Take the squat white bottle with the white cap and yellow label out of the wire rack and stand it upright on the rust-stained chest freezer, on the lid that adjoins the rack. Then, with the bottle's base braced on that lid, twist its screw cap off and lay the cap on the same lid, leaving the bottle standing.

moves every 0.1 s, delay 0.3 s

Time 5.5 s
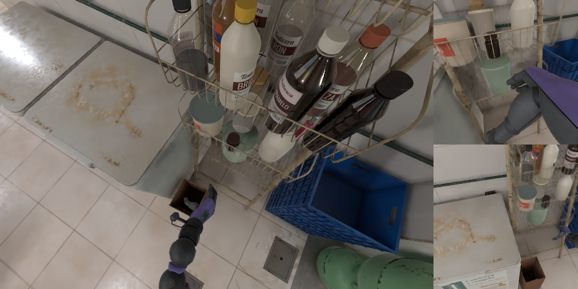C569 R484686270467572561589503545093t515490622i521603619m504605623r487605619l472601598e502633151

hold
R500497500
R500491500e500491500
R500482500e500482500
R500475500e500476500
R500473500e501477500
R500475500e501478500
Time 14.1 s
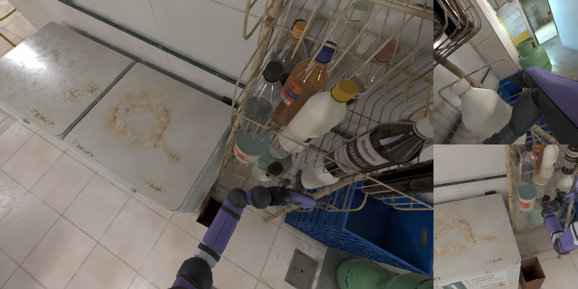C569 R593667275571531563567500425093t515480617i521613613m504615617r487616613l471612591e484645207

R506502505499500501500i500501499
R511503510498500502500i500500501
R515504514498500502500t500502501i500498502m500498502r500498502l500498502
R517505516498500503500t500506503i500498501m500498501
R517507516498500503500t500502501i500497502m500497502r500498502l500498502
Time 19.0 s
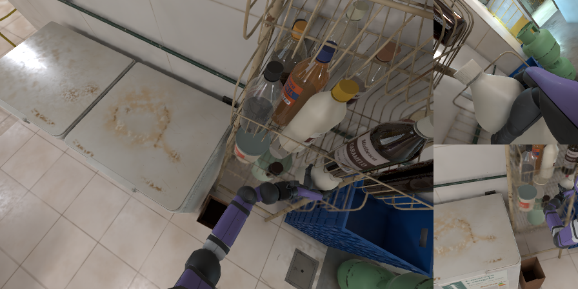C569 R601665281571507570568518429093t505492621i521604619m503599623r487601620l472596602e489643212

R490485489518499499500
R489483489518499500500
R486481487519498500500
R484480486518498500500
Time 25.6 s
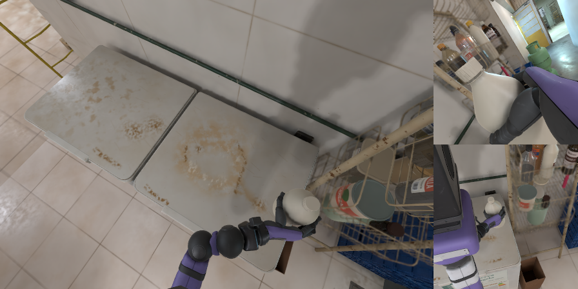C569 R561642256561525575579494439093t508492622i520603619m502600623r486601620l472597601e466646172

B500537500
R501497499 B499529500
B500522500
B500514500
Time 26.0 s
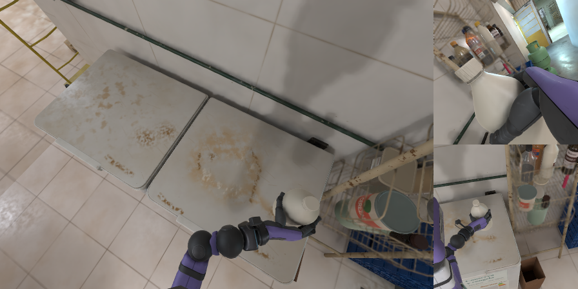C569 R562640253561525575579494438093t508492622i520603619m502600623r486601620l472597601e468644168

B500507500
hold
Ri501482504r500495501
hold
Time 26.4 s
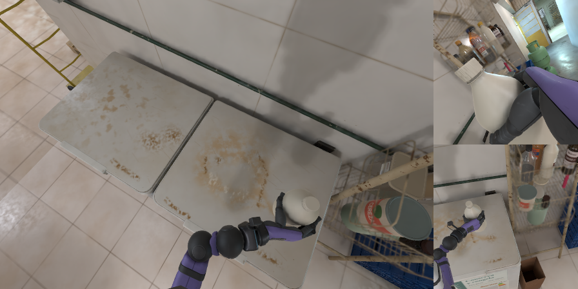C569 R560643255561525575578494438093t508492622i520603619m502600623r486601620l472597601e465647172

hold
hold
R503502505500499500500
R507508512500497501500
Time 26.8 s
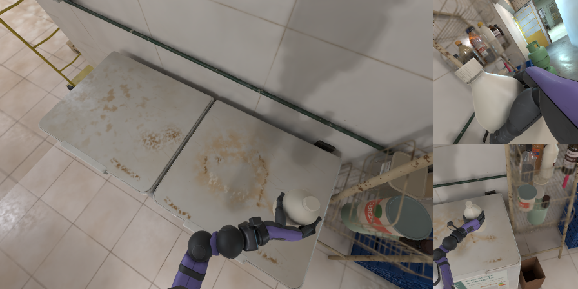C569 R562639255560525576579494439093t508492622i520604619m502600623r486601620l472597601e467643171

R513517522501495503500
R518523528502494504500m502485500r501493501
R521528532502492504500
R523530533501491503500
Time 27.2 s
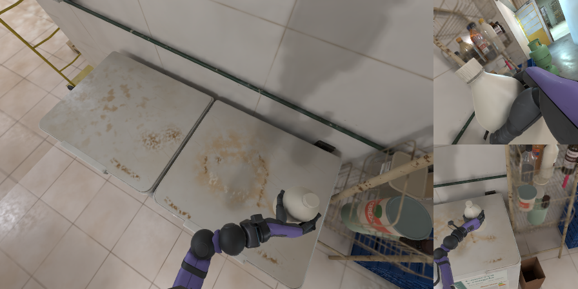C569 R564643260557526578581496442093t507492622i520604619m502600623r486601620l472597601e466644174

R524531532501491503500
R526530532501490503500
R526530531501489502500
R526530531501489502500
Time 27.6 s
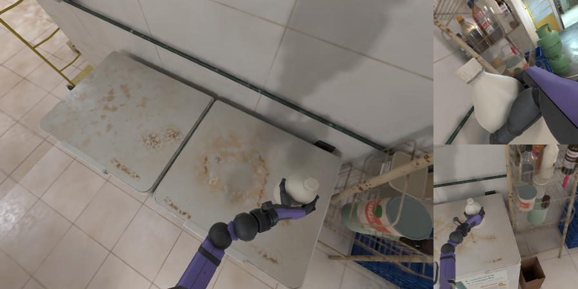C569 R572655272548527584587500450093t507492622i520603619m502600623r487601619l472597601e468645181

R525530529501489501500
R524530526500488501500
R519529518500489501500
R513525512500490500500t511543499i500482504r500492502
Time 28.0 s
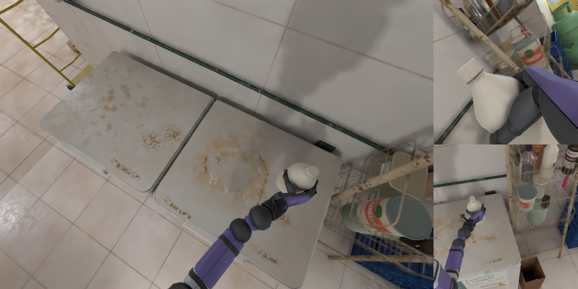C569 R582668285534527590593503464093t507492622i520603619m502600623r487601619l472597601e475646192

R507518507500492500500
R505510503500495500500
R503502501
R501499500500499500500
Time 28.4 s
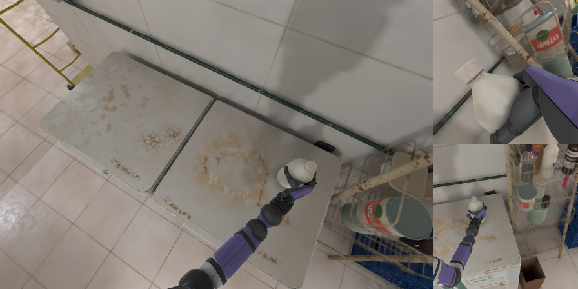C569 R588681292520527594598504479093t507492622i520604619m502600623r486601619l472597601e485646200

hold
hold
hold
R501499501
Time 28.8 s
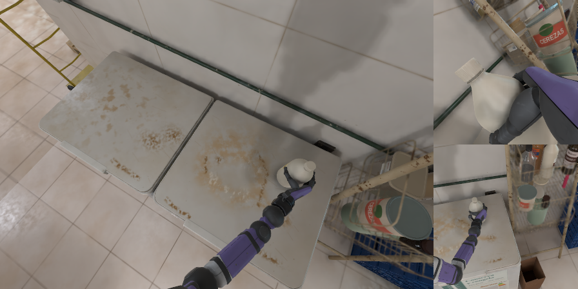C569 R588683293516527595598504482093t508492622i520604619m502600623r486601620l472597601e488645201

R501501501
R501503501
R501502500
R501502500
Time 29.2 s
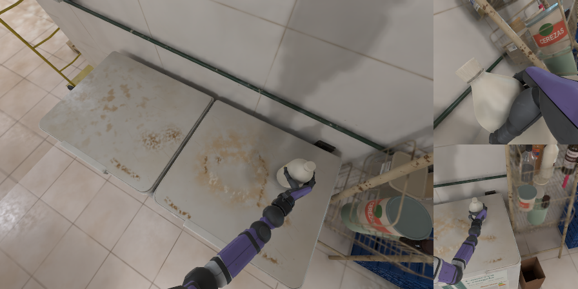C569 R588684293516527595598504482093t508492622i520604619m502600623r486601620l472597601e489645201

R501503500
R501504500t508543499r501493501
R500506500
R500497500t504543499
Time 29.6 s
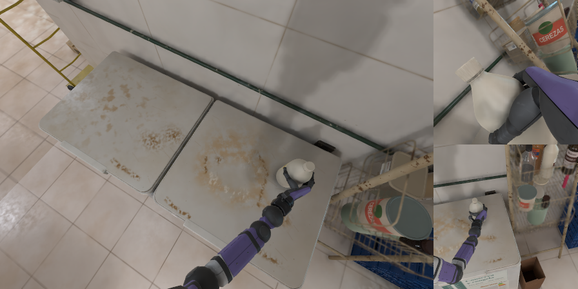C569 R588685293516527595598503482093t509492622i520604619m502600623r486601620l472597601e489645202

hold
hold
hold
hold
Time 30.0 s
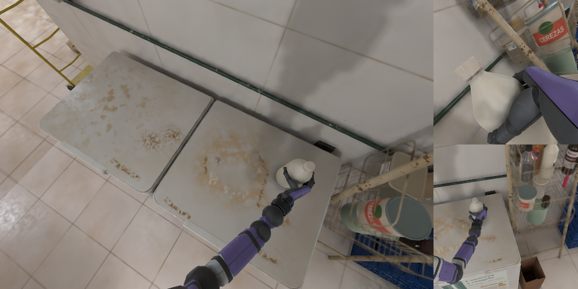C569 R588685293516527595598503482093t509492622i521603619m503600623r487600619l472597601e489645202

R501498500
hold
R501500500
R501503500t504528502i500489503m501491501r500495501
Rt501507501i500497501m500498500r500499500
Rt499499499i500501499m500501500r500501500l500501500
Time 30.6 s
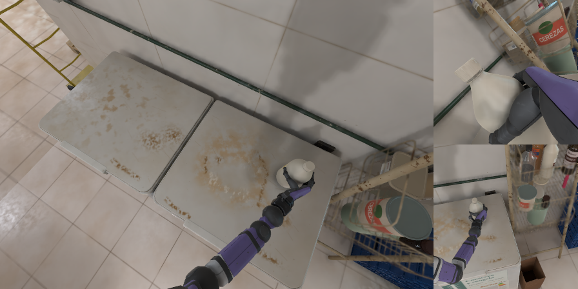C569 R588685293516527595598504482093t509492622i521603619m503600623r487601619l472597601e489645202

Rt499499499i499502499m500502500l500502499
Rt499498499i499503498m500503500r500501501l500503498
Rt500496498i500505497m500507499r500507499l501503498
Rt505488495i500513491m500513494r500515493l500513491
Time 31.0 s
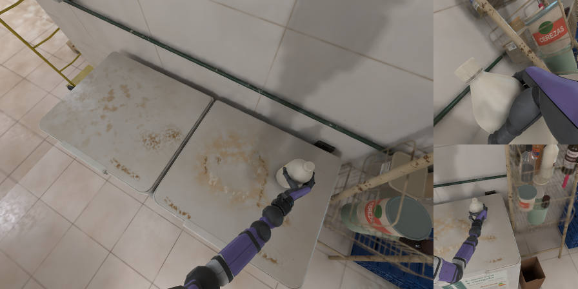C569 R589685293516527595598503482093t509489621i521605618m503602622r487602619l472598600e490645202

Rt505486493i500510493m501511493r500512493l499512491
Rt504492496i500506496m501510493r500506496l499509493
Rr500505496l499505496
R500499500
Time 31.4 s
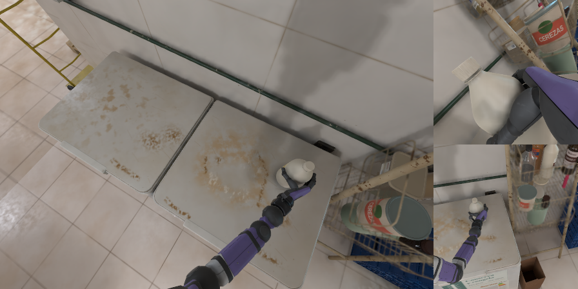C569 R589686293516527595598504482093t512480618i521615612m503612619r487613615l472607595e489645202

R499494500498500498500t501500500r500503498
R499487500496501495500
R499481501493502490500
R500476501490502486500
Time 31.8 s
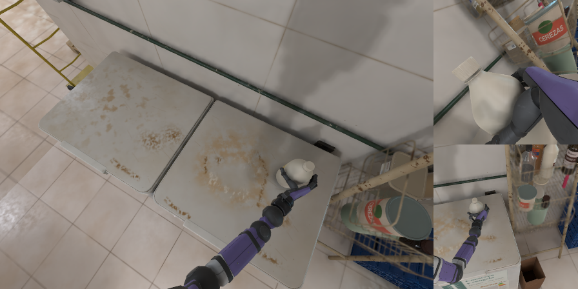C569 R589686293516527595598504482093t514476615i521618610m504619614r487619611l471614589e489645202

R500475502488502485500
R501477504487503485500
R502479508487503484500
R502481510486503484500
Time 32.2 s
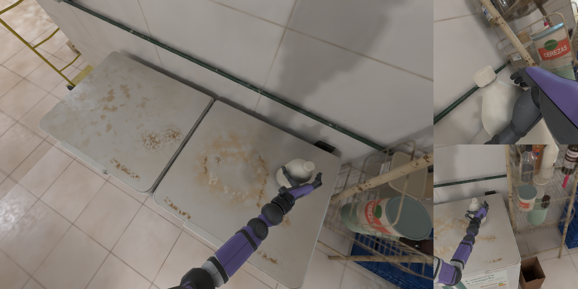C569 R589677293524536590597484480093t515476615i521618610m504619614r487620610l471614589e485645200

R503483512486503485500
R503486514485503486500
R504489516484504487500
R505490517484504487500
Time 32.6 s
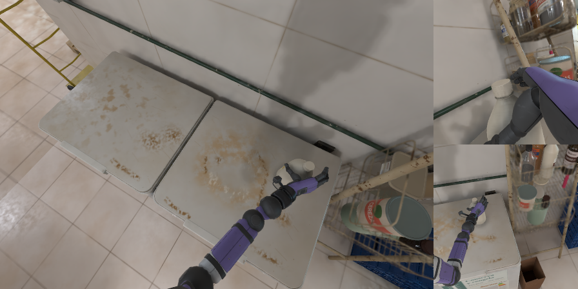C569 R589670295536545582591462481093t515476615i521618610m504619614r487620610l471614589e485645202

R506490518483503487500
R508490516482503488500
R509490516481504488500
R512490516480505488500
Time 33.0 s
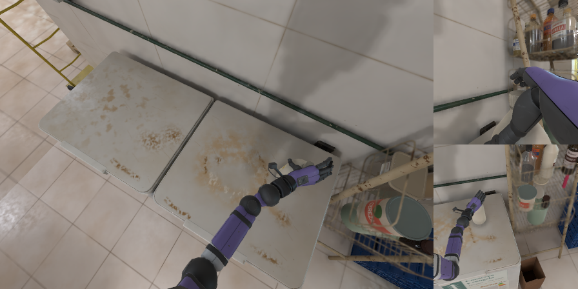C569 R591665302549554569581442488093t515476615i521618610m504619614r487620610l471614589e488644207

R515491513479505489500
R519490510477505490500
R522489506475505491500
R524487504474505491500
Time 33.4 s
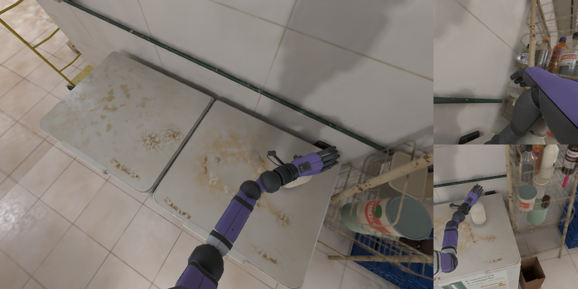C569 R597661308564561547568427504093t515476615i521618610m504619614r487620610l471614589e493641219

R524487499473505492500
R521487495472505493500
R516487492471505494500
R510486490471505495500t500501501r500498501l501499501
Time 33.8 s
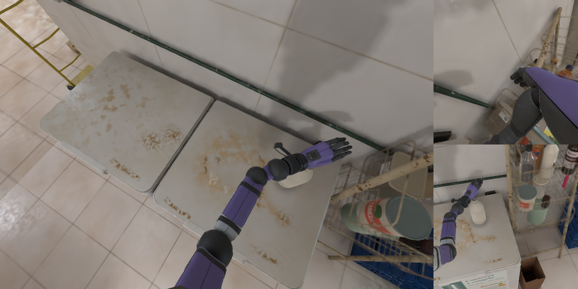C569 R605657309573564523560424523093t515476615i521618610m504619614r487620610l471614589e498637226

R502488489471505497500t500506503i500497502m500499501
R494491488471506498500t500505502i500495504m500496504r500495503l500496503
R487495489471505499500m500496503r500496503
R480499489471505500500i500495504m500495504r500496503l500495504
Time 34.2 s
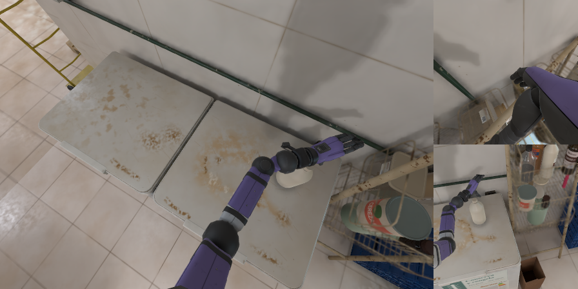C569 R611651304579561492557434549093t515476616i521618610m504619614r487619611l472614589e502633233

R474504489471505501500t500501500i500496502m500495503r500496503
R469507491472506501500i501494503m500495503r500495503l500495504
R467508492473506502500t500502501m500495502r500495503
R469506493476505502500t500503502i500496502m500496502r500496502l500497503
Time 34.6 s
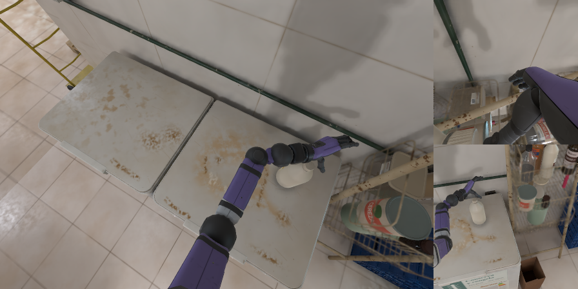C569 R605650298578551463560457567093t515481617i521612615m504614618r487614614l472609593e500631236

R475504494482504501500t500504502
R482504495488503501500t500504502
R491502498494502500500t500502500
Rt500509502i500495502m500497501
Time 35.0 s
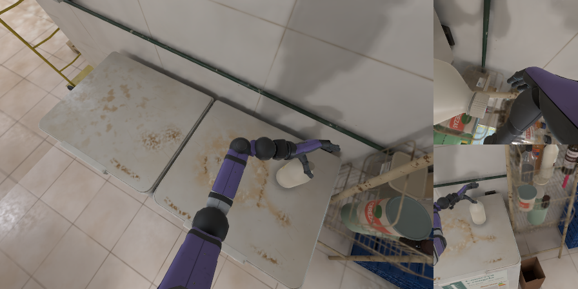C569 R590652294573534441566485574093t515485619i521606618m504608621r487608618l472604597e494630242

Rt500501500i500501500m501500500
Rt500506502i500498501m500499501
Rt500506501i500498500m500498500
Rt500505502i501497501r500497501
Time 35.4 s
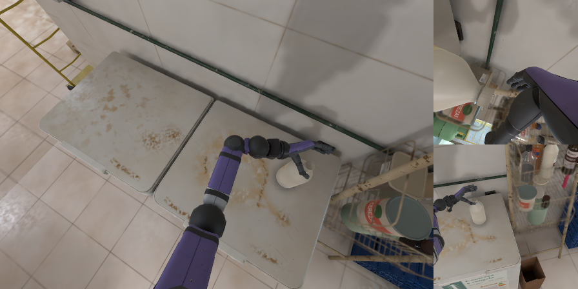C569 R588652293572531438567489573093t515491621i521603619m504606622r487608618l472604597e493629243

Rt500500501i502500500m501499500r500478504l500490505
Rt500496500i502501500r501444493l502467507
Rt500495500i502501500m502501501r503434471l507441492
Ri501501500r504450458l509444474
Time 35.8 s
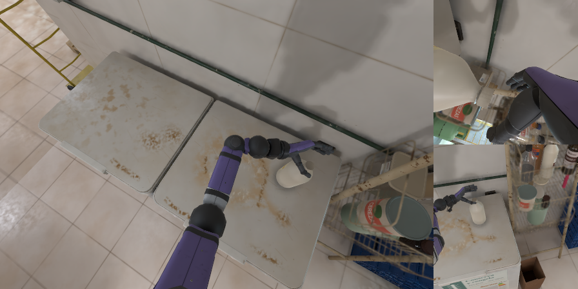C569 R588652293572531438567489573093t515495623i522602619m504604622r487601620l472601598e493629244

Rr503480471l508465469
Rr501495488l504487479
Rt500500499r500499497l502496491
Rt500501500m500499500r500498495l501498496
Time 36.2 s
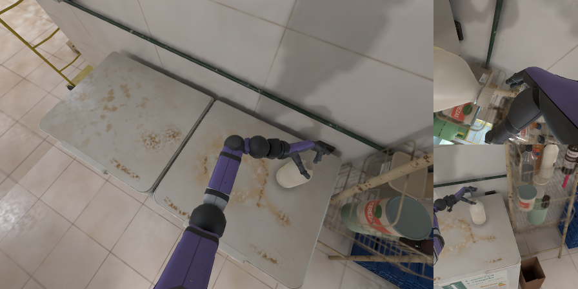C569 R588652293572531438567489573093t515490623i524603619m506605623r491534588l479540587e493629244

R498500500t500512502i500495502m500494501r500498495l501499496
R497501500t500504500i500496502m500495500l501500499
R496502500i500496501
R496503501500499500500t500499498i500496501m500498499l500500501
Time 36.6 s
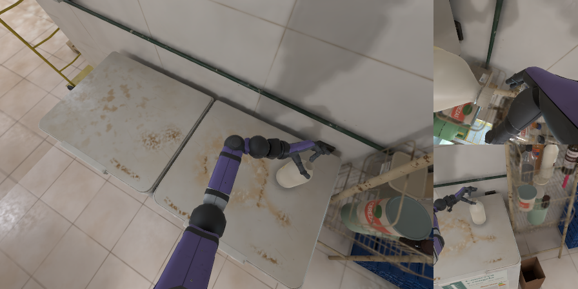C569 R588652293572531438567489573093t515491622i524603619m506605623r491532580l482532572e493629244

R496504501t500502499m500497499
R496505500t500504500i500494502m500496500
R496505500t500505500m500495500
R496506500500499500500t500505500i500493501m500494500
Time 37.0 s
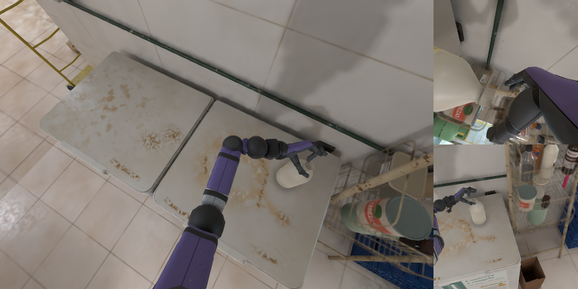C569 R586653293573531439567489574087t515496622i524597621m506599623r491531579l482532570e492629243

R498506501t500504500i500496501m500495500
R500506500t500509500i500494500m500495500
R500505500t500504500m500495500
R500505500t500508500i500495500m500495500
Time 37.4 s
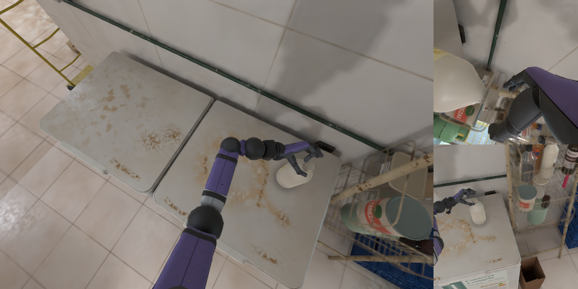C569 R585656293573531439566489574074t515502622i524589623m506592623r491531579l482532570e491630242

R500504500t500504500i500496500m500495500
R500503501t500507500i500493500m500495500
Rt500507500m500495500
R500501500t500501500m500495500
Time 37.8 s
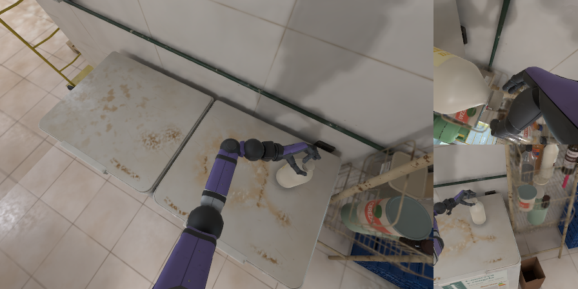C569 R585658293573531439566489574061t515509622i523584623m506587623r491531579l482532570e491630242

Rt500501500m500495500
hold
Rt500503500
Rt500505499i500496500m500497499r500500498l501500499
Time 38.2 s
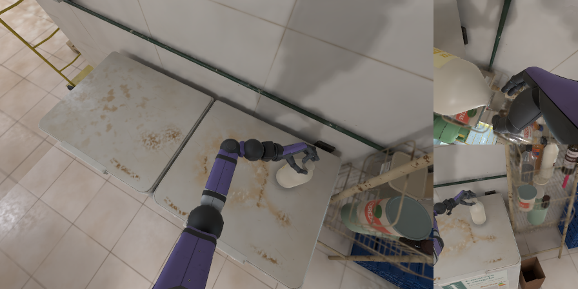C569 R585658294573531439566489574050t515515622i523578623m506581623r491531579l482532570e491630243

Rt500499500i500500501m501500500r500500499l501500500
Rt500502500i500499500m500498500
R499500500t500499500i500502500m500501500
Rm500501500
